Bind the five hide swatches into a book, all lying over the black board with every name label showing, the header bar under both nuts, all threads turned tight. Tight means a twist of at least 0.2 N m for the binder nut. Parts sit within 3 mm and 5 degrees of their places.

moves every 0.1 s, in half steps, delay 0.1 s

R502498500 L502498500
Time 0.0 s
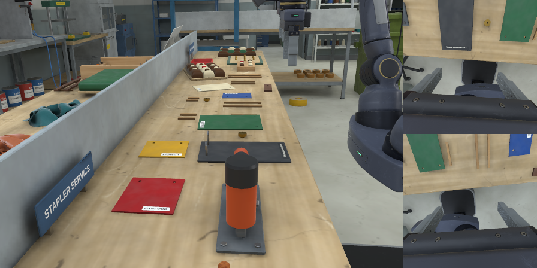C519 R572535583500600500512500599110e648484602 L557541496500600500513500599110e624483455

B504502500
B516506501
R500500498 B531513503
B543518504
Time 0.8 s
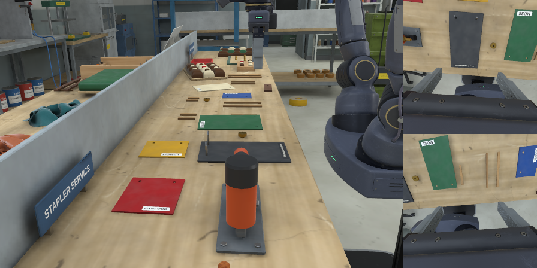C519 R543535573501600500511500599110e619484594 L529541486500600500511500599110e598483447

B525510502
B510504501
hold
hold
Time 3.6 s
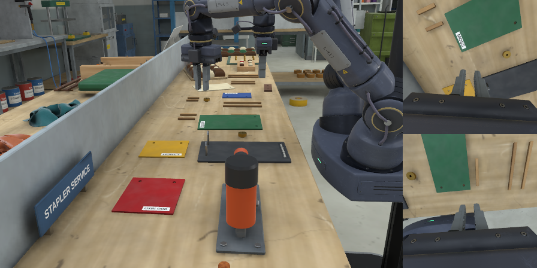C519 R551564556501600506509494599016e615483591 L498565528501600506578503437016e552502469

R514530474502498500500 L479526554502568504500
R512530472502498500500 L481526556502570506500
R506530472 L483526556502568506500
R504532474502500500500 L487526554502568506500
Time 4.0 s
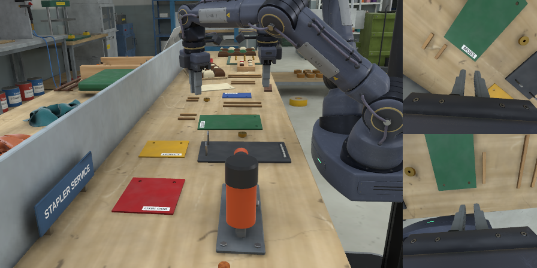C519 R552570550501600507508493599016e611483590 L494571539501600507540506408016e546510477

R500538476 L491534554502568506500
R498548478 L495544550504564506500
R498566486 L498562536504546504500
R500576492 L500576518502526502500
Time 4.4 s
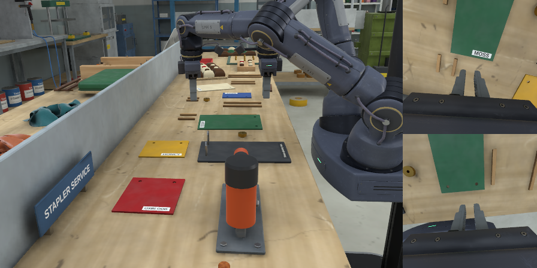C519 R552580546501600508508492599016e602484588 L493581550501600508497508400016e542518484

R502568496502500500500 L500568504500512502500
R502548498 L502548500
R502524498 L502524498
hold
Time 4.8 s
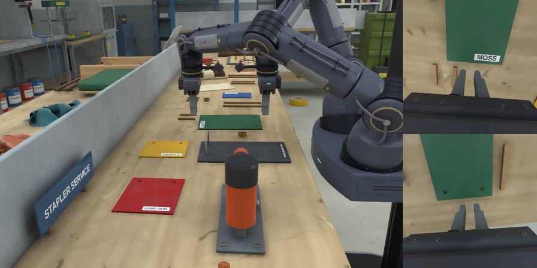C519 R552591546501600509508491599016e595486586 L492592550501600508492508401016e540522484

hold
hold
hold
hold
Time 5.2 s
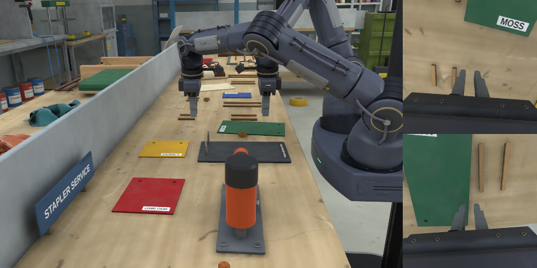C519 R552591546501600509508491599016e595486585 L492592550501600508492508401016e540522484

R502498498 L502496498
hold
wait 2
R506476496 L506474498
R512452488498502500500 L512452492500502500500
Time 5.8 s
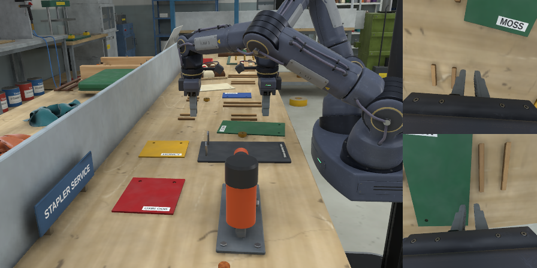C519 R552591546501600509508491599016e596485586 L492591550501600508492508401016e540521484

R531446462496506502500 L534446476496508500500
R553460435492512502500 L555460459492512500500
R567484415492516502500 L571482449492514500500
R567508415492516500500 L571506449492516500500
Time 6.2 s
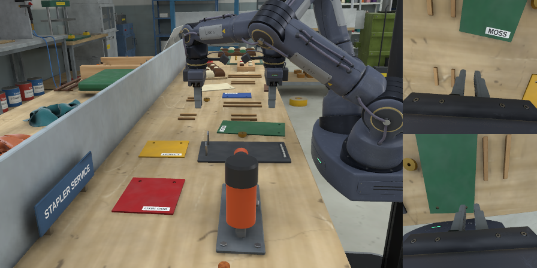C519 R559582536500600505514495599016e602483585 L500582544500600505486505401016e545511476

R549534435494512500500 L553532461494512500500
R531550462494508500500 L534546476496508500500
R514550482 L516546488
R506536494 L506534496
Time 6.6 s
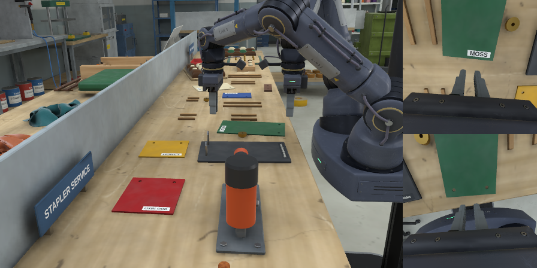C519 R568589525500600501522499598016e596484579 L510589537500600501478501402016e546509471

R502520498 L502520500
hold
hold
hold
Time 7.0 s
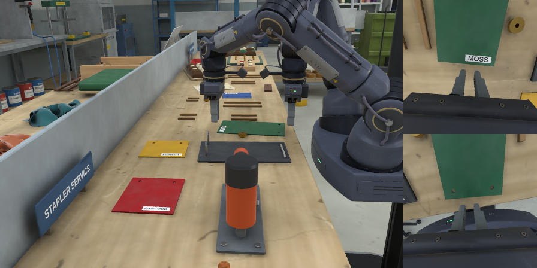C519 R568593524500600501522499598016e594484578 L510593537501600501478501402016e546510471

R500512502 L502512502498500500500
R498526502 L504524502
R498530502 L502530502
R502524500 L502524500
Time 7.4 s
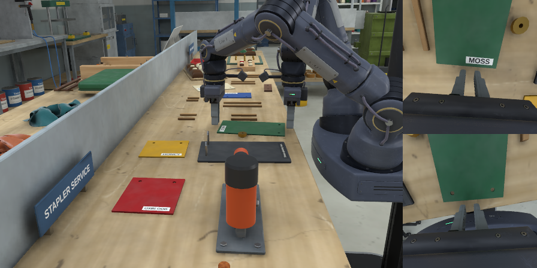C519 R567597525500600500522499598016e591485576 L510597538501600500478500402016e545511473

R502514500 L502514500
R500506500 L504504500
R494500500 L508500498
R490500502 L512500496
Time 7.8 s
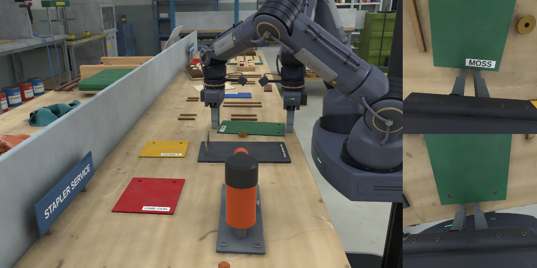C519 R567599525500600500522500598016e590485575 L510599537500600500478500402016e544512473

R488500502 L514500496
R488500502 L516500498
hold
L518500500
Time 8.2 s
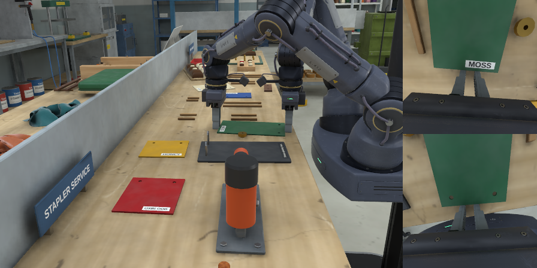C519 R566599525502600500521500598016e589486576 L511599537499600501479500402016e545511472

R486500502500502504500
L518500500498502496500
hold
R488498502 L518500498
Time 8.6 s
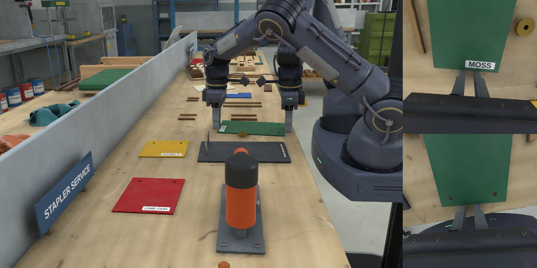C519 R566599525502600500522500598016e589486576 L511599537497600501478500402016e545510472

R488488502 L518488498
R488470502 L518472498
R488440504500498506500 L516444494500498494500
R488418506500490506500 L516424484500492494500
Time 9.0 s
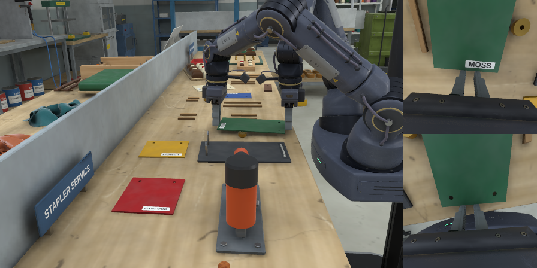C519 R566593525502600500521500598016e593485578 L510593537497600501479500402016e547508471

R490422512500474506500 L515428460498474494500
R488440518500456506500 L513446436498456494500
R482466524500446506500 L515470420500446492500
R478484524500442506500 L519490418500444492500
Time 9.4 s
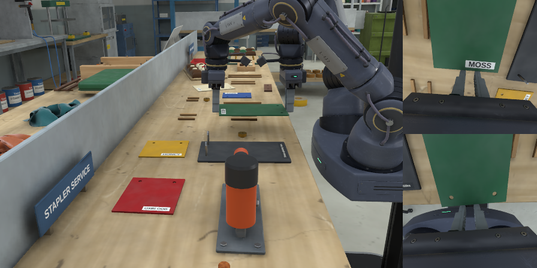C519 R566582529502600500494500600016e602483585 L510581525497600500506501400016e553501463

R472494522498444506500 L525500422500444494500
R470494520498444506500 L531500426500442494500
R464494516498444506500 L535498430500444494500
R460494513498442506500 L539498431502444494500
